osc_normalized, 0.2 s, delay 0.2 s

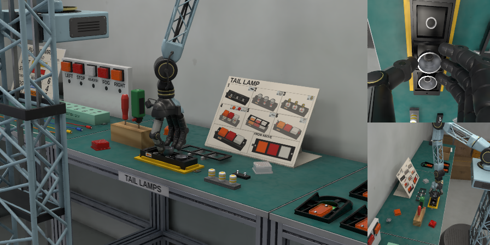R 450 -92 71, 3 0 -100, 100 0 3, 40, tips 0 -31 176, 30 25 177, 0 32 179, -30 25 177. Camera -1048 -1587 669, 71 67 -24, 69 -73 0

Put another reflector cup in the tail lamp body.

[0.000, 0.003, -0.021, 0.000, 0.000, 0.000, 0.67, 0.000, 0.000, 0.000, 0.000, 0.000, 0.000, 0.000, 0.000, 0.000, 0.000, 0.000, 0.000]
